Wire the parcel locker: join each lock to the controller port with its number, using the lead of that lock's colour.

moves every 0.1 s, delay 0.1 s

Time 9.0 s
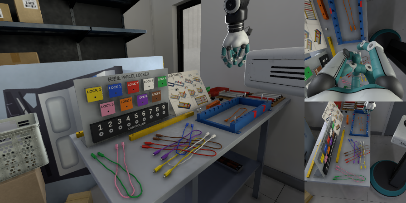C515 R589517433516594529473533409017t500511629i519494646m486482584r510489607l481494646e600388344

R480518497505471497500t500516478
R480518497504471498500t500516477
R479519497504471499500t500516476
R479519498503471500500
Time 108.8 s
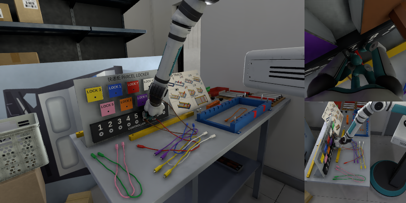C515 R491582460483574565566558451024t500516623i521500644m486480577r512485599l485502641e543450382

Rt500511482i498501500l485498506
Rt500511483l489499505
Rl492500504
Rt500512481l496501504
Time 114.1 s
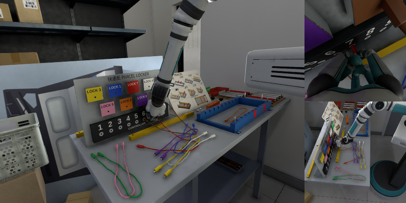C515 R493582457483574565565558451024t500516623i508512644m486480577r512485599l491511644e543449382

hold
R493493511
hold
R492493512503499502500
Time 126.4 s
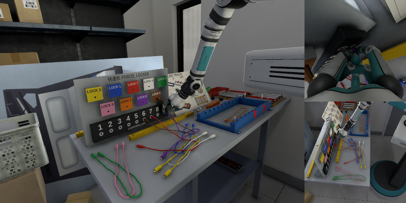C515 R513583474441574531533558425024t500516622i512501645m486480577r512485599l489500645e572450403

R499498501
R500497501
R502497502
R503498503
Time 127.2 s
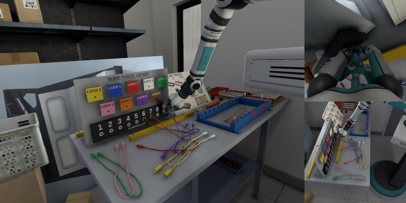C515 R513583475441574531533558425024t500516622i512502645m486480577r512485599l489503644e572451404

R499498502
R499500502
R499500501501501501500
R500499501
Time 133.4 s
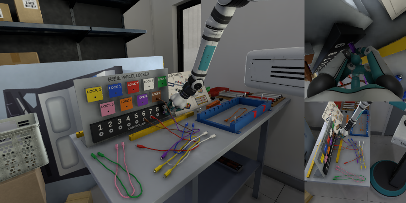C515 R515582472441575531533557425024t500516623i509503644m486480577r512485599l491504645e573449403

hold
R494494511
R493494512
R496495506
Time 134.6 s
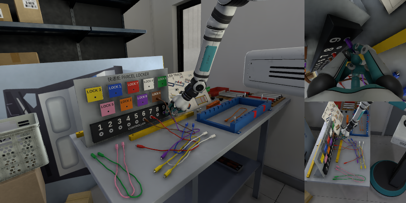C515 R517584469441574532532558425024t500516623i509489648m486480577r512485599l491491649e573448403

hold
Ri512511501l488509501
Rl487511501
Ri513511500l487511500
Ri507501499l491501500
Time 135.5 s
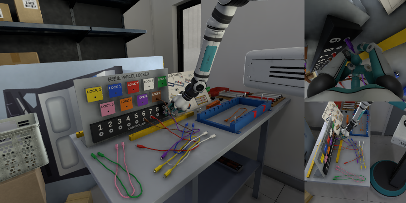C515 R517584469441574532532558425024t500516624i517496647m486480577r512485599l482496648e573448403

Rt500512479l502499499
Rt500512482i499500500
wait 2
R506487491
R510473482500499500500
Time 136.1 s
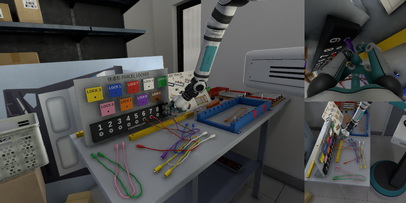C515 R517584469441574532532558425024t500516623i516495647m486480577r512485599l485495647e574446403

R510460476503492500500t500512479
R508453473507485499500t500512480
R503453470509478499500t500511483
R497460466510473499500
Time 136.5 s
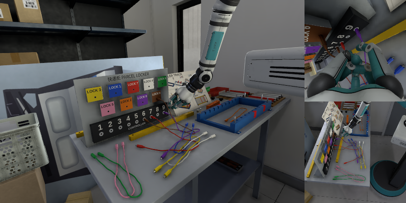C515 R521568460438573529540562432024t500516622i516495647m486480577r512485599l485495647e577432398

R495480462509470499500
R494501458506469499500t500511482
R494515458505469500500t500512480
R494519461505468501500t500512479
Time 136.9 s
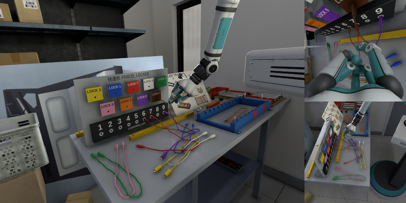C515 R519559443430571510564568464024t500516624i515495647m486480577r512485599l485495647e580424393

R494520462505468502500
R494519462505469503500t500511482
R493516462504469503500t500511483
R493515461504469503500
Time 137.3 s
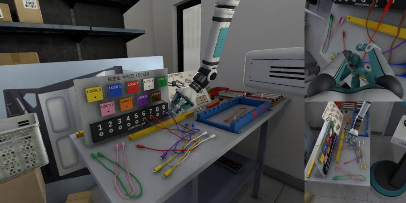C515 R517568426430569482570571503024t500516622i515495647m486480577r512485599l485495647e577432397

R492513460503469504500
R491512458502470505500t500512480
R491512459502472504500t500512479
R491512462501475503500
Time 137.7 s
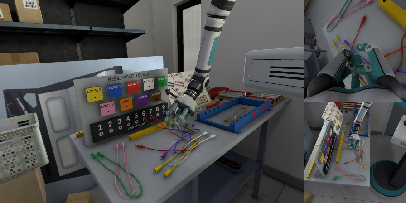C515 R513574407441567455556574537024t500516623i515495647m486480577r512485599l485495647e569439398

R492516474500482503500t500511482
R495519485500489502500t500511483
R498513493500495501500
Rt500512481
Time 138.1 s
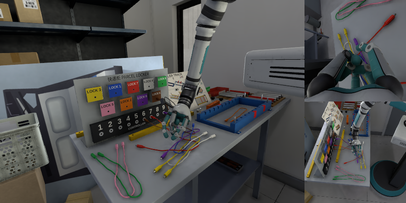C515 R511582395454566440540575552024t500516623i515495647m486480577r512485599l485495647e562447397

hold
Rt500512479
R500500498t500512480
R494506491t500511483
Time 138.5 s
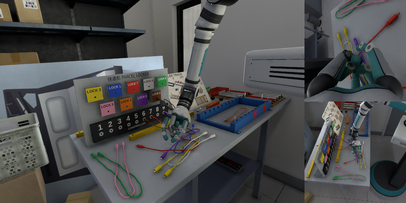C515 R510583394454565440540576552024t500516622i515495647m486480577r512485599l485495647e561449397

R487513483
R485518480
R487520482t500511481
R492518488
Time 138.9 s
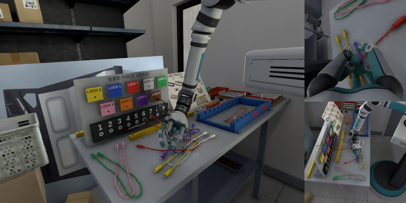C515 R506588388455565440540576552024t500516623i515495647m486480577r512485599l485495647e556453395

R496514494t500512479
R499507498
Rt500512482
R501500499500501500500
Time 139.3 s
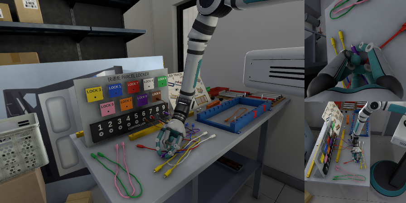C515 R503595385454565440540576552024t500516621i515495647m486480577r512485599l485495647e553458394

hold
hold
Ri492503499l508503499
Rt500512480i486504494l513505494
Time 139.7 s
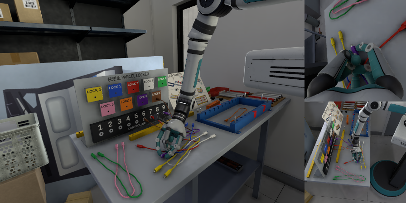C515 R503595385454566440540575552024t500516623i515495647m486480577r512485598l485495647e553458394

Ri486505493l514505493
Rt500511482i483505489l517505489
hold
Ri484504490
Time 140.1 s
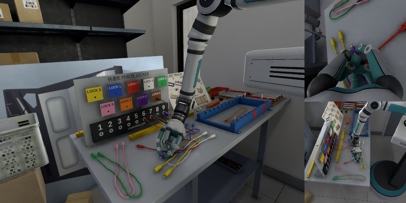C515 R503595385454566440540576552024t500516622i512497646m486480577r512485599l488497646e553458394

hold
Rt500512481
Rt500512479l516504490
hold
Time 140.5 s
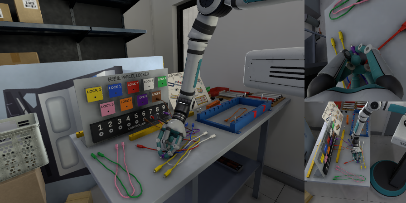C515 R503595385454566440540576552024t500516622i512497646m485480576r512485598l488497646e553458394

hold
hold
R500489498
R499477499501501499500
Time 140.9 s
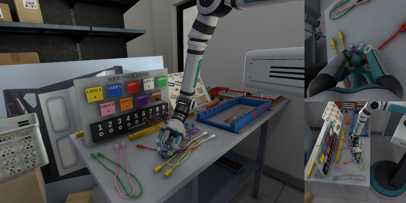C515 R503594385454566440540576552024t500516622i512498646m486480576r512485598l488498646e553456394

R497467505502504496500
R497463512504509492500
R498468521506515488500
R499474527507520485500
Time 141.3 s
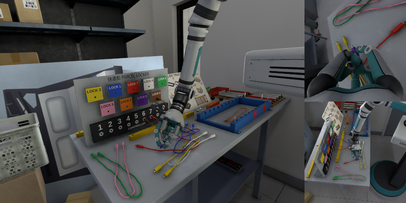C515 R501581389454572448552569551024t500516621i511499646m486480576r512485598l488500646e555439389

R499478528507523485500
R498481526508525486500
R498483524508526488500
R499483523508526489500
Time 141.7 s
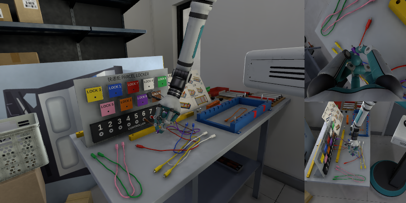C515 R500572402457587474580549533024t500516622i511499646m486480576r512485598l488500646e557426381

R500484523508527491500
R499484523509528494500
R499485522509528496500
R498485522509528498500
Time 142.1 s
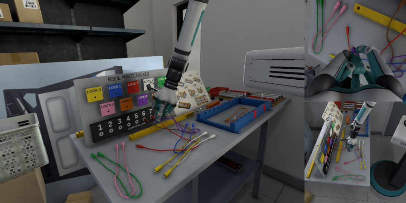C515 R499567412462593499592538506024t500516621i511499646m486480576r512485598l488500646e558420376

R498485523509528500500
R498485523509528502500
R498486524509527505500
R498487525510526506500
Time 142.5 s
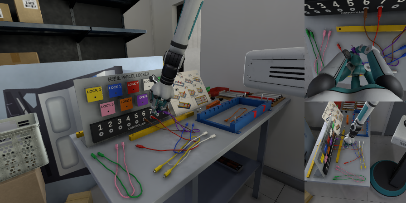C515 R497559425468590530585541468024t500516623i511499646m486480576r512485598l488500646e556416370

R493490529511526508500
R486495533511525511500
R484500531508518509500
R485503526504509505500
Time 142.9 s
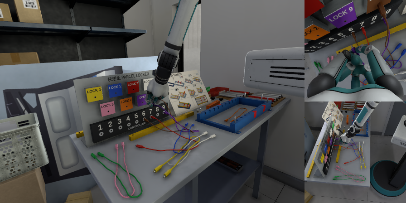C515 R493556437472581551565556448024t500516621i511499646m486480576r512485598l488500646e553419370

R490502516502504502500
R497500505
hold
hold
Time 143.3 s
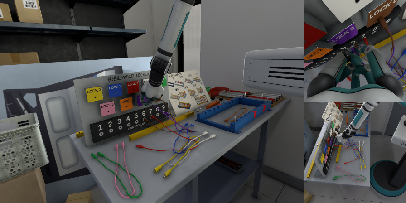C515 R488557445473578557557560444024t500516622i511499646m486480576r512485598l488500646e550424372

R498499503
R495500508499500499500
R495500510498500498500
R495499509
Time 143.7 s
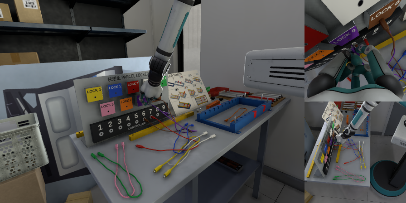C515 R486557446474578556557560444024t500516622i511499646m486480576r512485598l488500646e549425373

R496498506499500500500
R498498504
R499498503
R499499502
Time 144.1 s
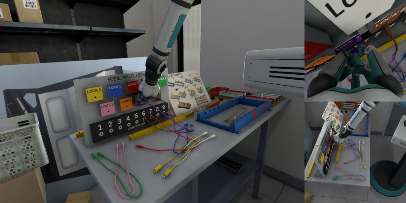C515 R484557450474580555558558443024t500516621i511499646m486480576r512485598l488500646e549427374

hold
hold
R501498500
hold
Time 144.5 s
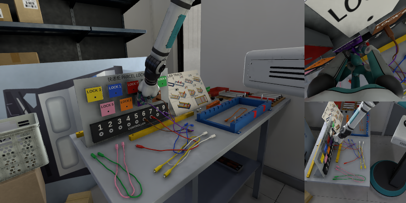C515 R483557450474580555558558443024t500516622i512500646m486480576r512485598l489501645e549428374

hold
R502499498
R503500496
R503499496
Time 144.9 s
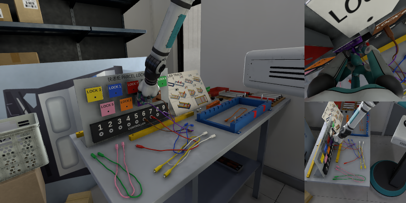C515 R484557450474580555558558443024t500516621i512500646m486480576r512485598l489501645e549427374

hold
R502498499
R501499500
R500499502
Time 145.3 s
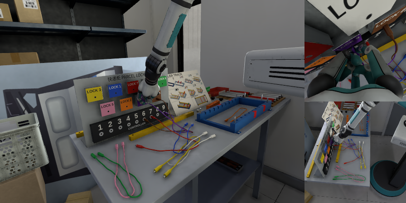C515 R484557450474580555558558443024t500516622i512500646m486480576r512485598l489501645e549427374

R500499502
hold
hold
hold
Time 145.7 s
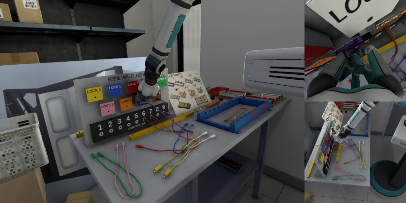C515 R484557450474580555558558443024t500516621i512500646m486480576r512485598l489501645e549428374

hold
R498499499
R496499499
R497498500
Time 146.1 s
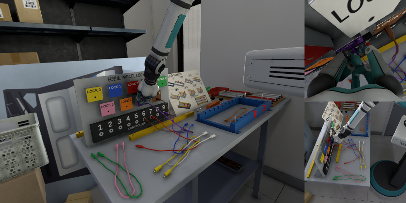C515 R483557450474580555558558443024t500516622i512501646m486480576r512485598l489501645e549428374

R499497501
R502497502
R504498503
R504499502
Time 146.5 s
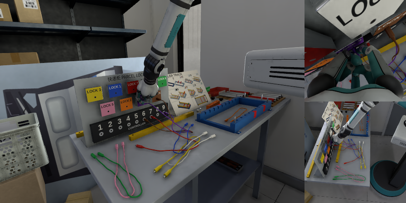C515 R483556451474580555558558443024t500516622i512502645m486480576r512485598l489502645e549428374

R502500501
R499499501
R497498500
R497499499
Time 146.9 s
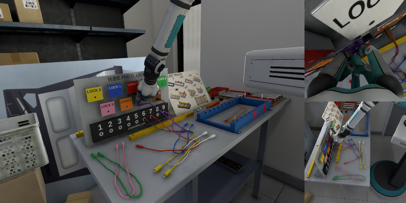C515 R483557451474580555558558443024t500516621i512502645m486480576r512485598l489503645e549428374

R498501500
R499501500
R500500500
R500499500
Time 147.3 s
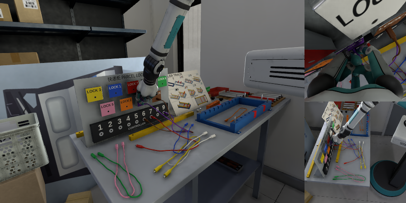C515 R482557451475580555558558443024t500516622i512503645m486480576r512485598l489503645e548429374

R500497500
hold
hold
hold
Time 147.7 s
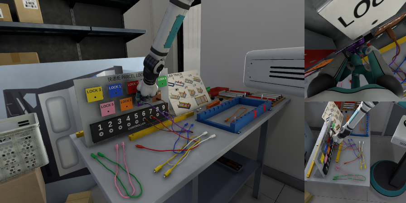C515 R482557451475580555558558443024t500516622i512503645m486480576r512485598l489503645e548428374

Rt500512482i508497500l492497500
hold
Rt500512480i508497500l492497500
Ri505497501l493496501
R502499499i499496502l499496502
